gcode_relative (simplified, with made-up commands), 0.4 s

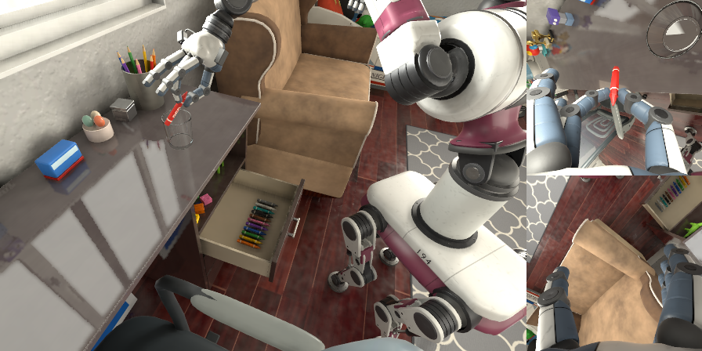R 520 76 702, 0 0 -100, 0 100 0, 126, tips 0 -75 145, 23 74 147, 0 74 147, -23 74 147. L 400 694 573, -24 61 -75, 28 -70 -66, 6, tips 0 12 144, 23 -80 144, 0 -11 145, -23 -78 145. Camera -183 797 905, 62 -35 -70, -43 -90 6

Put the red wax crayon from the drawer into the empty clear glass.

T2 G91 G1 X26.7 Y3.8 Z16.1 A-14.5 B-1.6 C6.3 S0.0
